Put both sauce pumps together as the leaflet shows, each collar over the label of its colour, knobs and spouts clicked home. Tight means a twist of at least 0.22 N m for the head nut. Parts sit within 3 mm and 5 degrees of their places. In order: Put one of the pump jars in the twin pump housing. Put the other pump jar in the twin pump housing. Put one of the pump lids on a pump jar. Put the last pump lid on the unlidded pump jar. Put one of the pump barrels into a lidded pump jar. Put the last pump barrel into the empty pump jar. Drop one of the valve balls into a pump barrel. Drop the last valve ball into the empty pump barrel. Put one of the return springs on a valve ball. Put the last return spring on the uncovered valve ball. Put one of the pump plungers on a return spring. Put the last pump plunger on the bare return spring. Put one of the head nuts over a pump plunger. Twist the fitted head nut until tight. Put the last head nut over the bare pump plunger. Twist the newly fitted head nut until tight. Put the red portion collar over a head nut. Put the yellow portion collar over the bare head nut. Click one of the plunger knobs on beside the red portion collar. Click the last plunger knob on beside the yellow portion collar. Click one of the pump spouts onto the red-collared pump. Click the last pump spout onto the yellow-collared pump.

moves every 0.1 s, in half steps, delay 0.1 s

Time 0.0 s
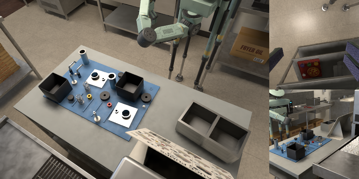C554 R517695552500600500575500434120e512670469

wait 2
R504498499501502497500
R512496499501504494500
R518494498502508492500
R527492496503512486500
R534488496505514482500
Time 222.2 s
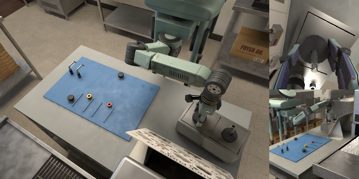C554 R564679341500600500526500597057e497636399

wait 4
R500496500
hold
hold
R498496501502500499515
hold
hold
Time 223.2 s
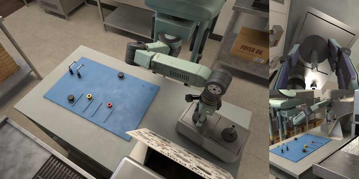C554 R564679341500600500526500597057e497636399

hold
hold
hold
R500500500500476500500
R500500500500436500500
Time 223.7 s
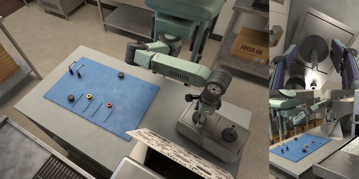C554 R564679341500600501526499597072e497636399

R502500499500406500500e493540476
R500502500500396500500
R500502500502392499500
R500500500502392499500
R500500500500394500500
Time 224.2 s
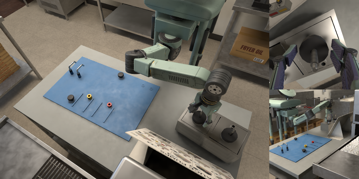C554 R564679341500600501449499586072e496645393

R500500500500396500500
R500500500500394500500e501508494
R502500499502392499500
R500500500500394500500e499496503
R500502500500396500500
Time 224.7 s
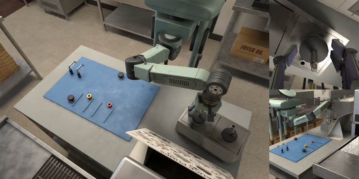C554 R564679341499600501400499505072e496650390

R498500501500396500500e498496504
R500500500502396499500e498498501
R500498500502394499500e499490506
R501500502502394499500
R500500500500394500500e501506497
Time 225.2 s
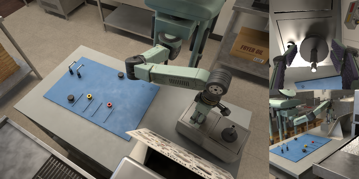C554 R564679341499600501440500420072e496649391

R500500500501394497500e498500501
R500500500502396499500e500502500
R500500500500394500500e499496503
R500500500500394500500e500500500
R498500501500396500500e498494504
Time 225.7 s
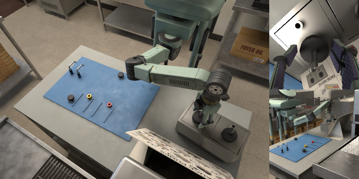C554 R564679341499600501533501406072e496650390

R500500500502396499500
R500500500502396499500e500498500
R502500499502394499500e501496502
R500500500499394498500e500500500
R500500500499416498500e498496504
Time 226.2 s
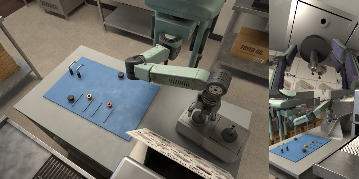C554 R564679341499600501597501474072e496650390

R499500498500458500500
R500500500
hold
R500500500500502500475
hold
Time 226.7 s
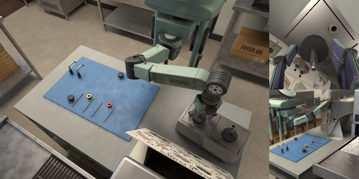C554 R564679341500600501599500512072e496649391

hold
hold
hold
hold
hold
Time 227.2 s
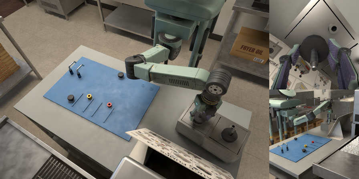C554 R564679341500600501599500511057e496649391

hold
R500502500
R500504500
R500506500500522500500
R500506500500564500500
